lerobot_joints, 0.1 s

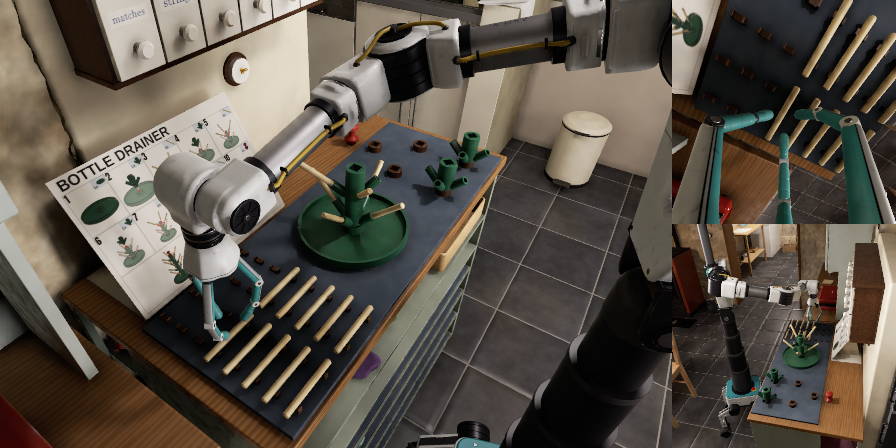R joints 75 8 -95 72 78 -79 -92, 625 50 69, -1 -1 -100, -93 37 0, 38, tips 0 -26 200, 22 13 200, -22 13 200. Torso joints 533. Camera 333 480 723, 17 -73 -66, -97 -23 0
{"j1.pos": 75.0, "j2.pos": 7.9, "j3.pos": -95.4, "j4.pos": 71.8, "j5.pos": 78.0, "j6.pos": -79.0, "j7.pos": -92.2, "grip.pos": 22, "thumb_x.pos": 0.0, "thumb_y.pos": -25.6, "thumb_z.pos": 199.6, "index_x.pos": 22.1, "index_y.pos": 12.7, "index_z.pos": 199.5, "middle_x.pos": -21.9, "middle_y.pos": 12.6, "middle_z.pos": 199.7, "t1.pos": 532.8}

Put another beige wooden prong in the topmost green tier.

{"j1.pos": 74.5, "j2.pos": 7.8, "j3.pos": -95.5, "j4.pos": 71.3, "j5.pos": 77.4, "j6.pos": -78.1, "j7.pos": -93.3, "grip.pos": 22, "thumb_x.pos": 0.0, "thumb_y.pos": -25.6, "thumb_z.pos": 200.0, "index_x.pos": 22.3, "index_y.pos": 12.9, "index_z.pos": 199.6, "middle_x.pos": -21.8, "middle_y.pos": 12.6, "middle_z.pos": 199.8, "t1.pos": 532.8}
